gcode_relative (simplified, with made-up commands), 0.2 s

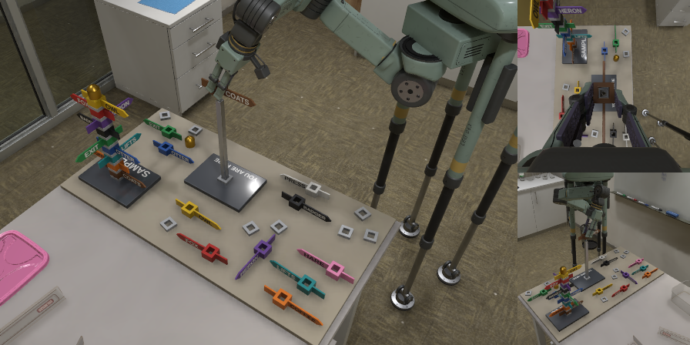R 753 -96 1119, 22 -38 -90, -87 -50 0, 33. Base. Camera 1079 808 1802, -30 -63 -72, -91 42 0

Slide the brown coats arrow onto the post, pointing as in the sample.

G91 G1 X-1.4 Y-0.5 Z0.0 A0.0 B0.0 C0.0 S24.1
